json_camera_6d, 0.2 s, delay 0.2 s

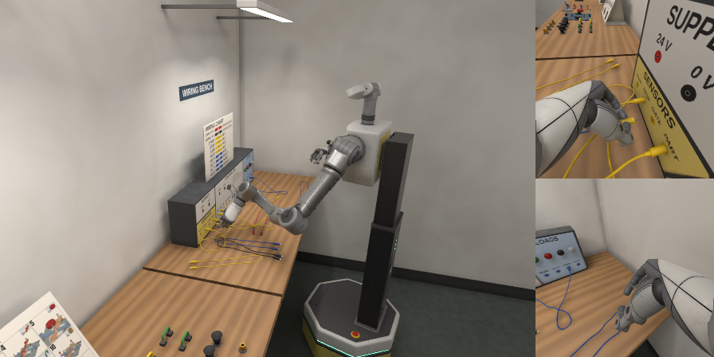R 311 -111 2314, -56 82 6, -42 -35 84, 12, tips 16 31 123, 18 71 124, 7 47 80, -11 43 71. L -249 239 1730, -53 62 57, 20 -56 80, 0, tips 18 -40 122, 19 -62 123, 7 -49 68, -11 -47 60. Base. Camera 932, 2 -93 -37
{"right": {"position": [0.311, -0.111, 2.314], "rotation": [-0.714, -0.449, -0.537, -0.415, -0.347, 0.841], "gripper": 0.012, "thumb": [0.016, 0.031, 0.123], "index": [0.018, 0.071, 0.124], "middle": [0.007, 0.047, 0.080], "ring": [-0.011, 0.043, 0.071]}, "left": {"position": [-0.249, 0.239, 1.730], "rotation": [-0.820, -0.544, -0.175, 0.202, -0.562, 0.802], "gripper": 0.000, "thumb": [0.018, -0.040, 0.122], "index": [0.019, -0.062, 0.123], "middle": [0.007, -0.049, 0.068], "ring": [-0.011, -0.047, 0.060]}, "base": [0.000, 0.000, 0.000]}

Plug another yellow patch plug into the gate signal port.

{"right": {"position": [0.312, -0.111, 2.313], "rotation": [-0.714, -0.449, -0.538, -0.415, -0.347, 0.841], "gripper": 0.012, "thumb": [0.016, 0.030, 0.123], "index": [0.018, 0.070, 0.123], "middle": [0.007, 0.047, 0.080], "ring": [-0.011, 0.043, 0.071]}, "left": {"position": [-0.266, 0.246, 1.739], "rotation": [-0.816, -0.549, -0.177, 0.202, -0.560, 0.804], "gripper": 0.000, "thumb": [0.020, -0.050, 0.119], "index": [0.021, -0.051, 0.118], "middle": [0.007, -0.048, 0.068], "ring": [-0.011, -0.047, 0.060]}, "base": [0.000, 0.000, 0.000]}
